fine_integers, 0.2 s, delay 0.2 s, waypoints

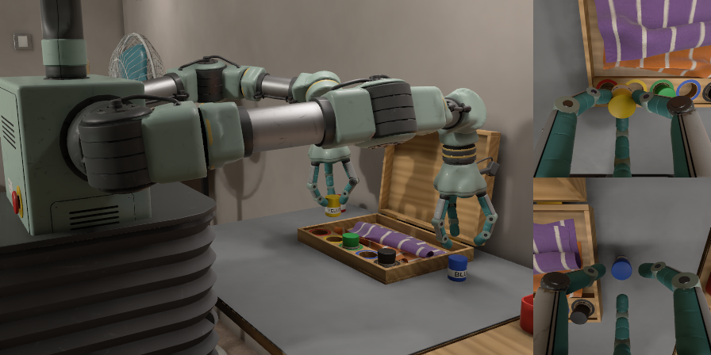R 688 -207 87, 10 0 -99, -50 -86 -5, 50, tips 0 -33 147, 28 16 147, -28 17 147. L 599 84 112, 11 0 -99, 50 -87 5, 30, tips 0 23 146, 20 -11 146, -20 -11 146. Base. Camera -166 -958 451, 48 85 -22, 87 -50 -1
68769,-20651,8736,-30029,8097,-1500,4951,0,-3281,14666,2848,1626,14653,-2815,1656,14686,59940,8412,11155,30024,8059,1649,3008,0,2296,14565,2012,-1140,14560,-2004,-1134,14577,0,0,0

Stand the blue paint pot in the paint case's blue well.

68792,-20632,8723,-30102,7993,-1447,4984,0,-3286,14662,2862,1623,14647,-2907,1656,14668,58455,5601,9323,29974,8037,1451,1510,0,1191,14114,591,-322,13853,-490,-297,13852,24,-15,0
